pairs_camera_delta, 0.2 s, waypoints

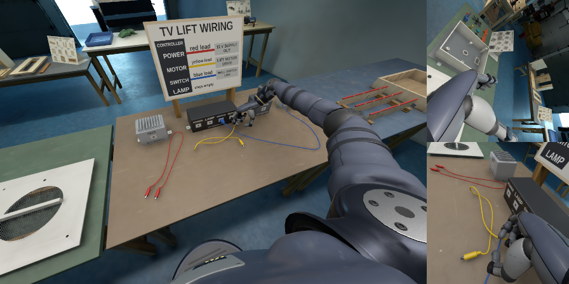R 136 -74 716, -9 91 41, -97 -18 17, 13, tips 17 27 106, 18 67 107, 6 43 74, -10 40 66, -21 39 60. L -585 -37 142, -46 -60 66, 79 -61 0, 96, tips 15 12 123, 21 -106 124, 4 -106 125, -13 -107 122, -28 -104 102. Base. Head -22 49. Camera 563, 0 -65 -76

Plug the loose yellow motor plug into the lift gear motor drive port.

R: position x=+1 y=+5 z=+2 rotation rx=+1.6 ry=-5.8 rz=-6.8 grip=+1 thumb thumb_x=+0 thumb_y=+0 thumb_z=+0 index index_x=+0 index_y=+0 index_z=+0 middle middle_x=+0 middle_y=+1 middle_z=+0 ring ring_x=+0 ring_y=+0 ring_z=+0 little little_x=+1 little_y=+0 little_z=+0 | L: position x=+0 y=+0 z=+0 | base forward=+0 left=+0 turn_left=+0.0
